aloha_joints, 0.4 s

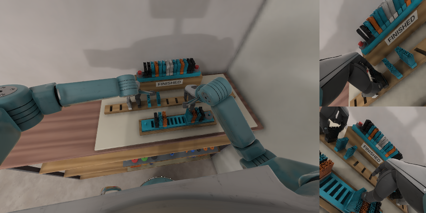R joints 18 20 -19 124 9 -93 26, 457 -197 896, 0 0 -100, 100 0 0, 40, tips 15 9 124, 15 84 125, 6 44 74. L joints 79 18 -97 89 35 -70 85, 548 39 869, 0 0 -100, -100 0 0, 28, tips 15 -17 124, 15 -76 125, 6 -44 66. Torso joints 325. Base. Camera 134 -11 1370, 56 -9 -82, -15 -99 0
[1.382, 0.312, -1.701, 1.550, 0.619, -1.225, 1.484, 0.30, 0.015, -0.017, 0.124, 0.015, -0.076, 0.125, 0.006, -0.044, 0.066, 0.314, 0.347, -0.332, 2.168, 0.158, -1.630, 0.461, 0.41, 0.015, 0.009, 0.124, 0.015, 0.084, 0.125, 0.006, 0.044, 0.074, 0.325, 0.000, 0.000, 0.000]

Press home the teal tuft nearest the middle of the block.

[1.477, 0.334, -1.660, 1.629, 0.717, -1.305, 1.456, 0.14, 0.016, -0.033, 0.121, 0.016, -0.061, 0.122, 0.006, -0.045, 0.063, 0.284, 0.350, -0.337, 2.141, 0.144, -1.574, 0.462, 0.41, 0.014, 0.009, 0.124, 0.015, 0.084, 0.125, 0.006, 0.044, 0.074, 0.324, 0.000, 0.000, 0.000]
